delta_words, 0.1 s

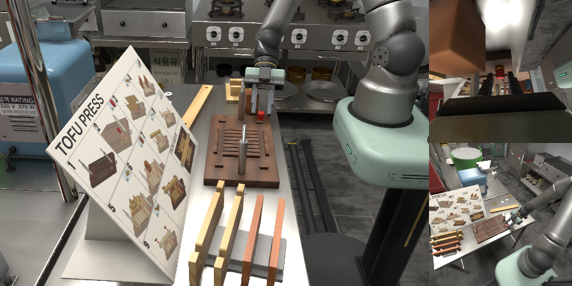R 138 470 881, -11 69 -72, 99 0 -16, 32. Camera 522, 1 55 84, 100 -1 0

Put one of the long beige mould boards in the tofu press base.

R right 3 up 32 near 9 tipaway 2
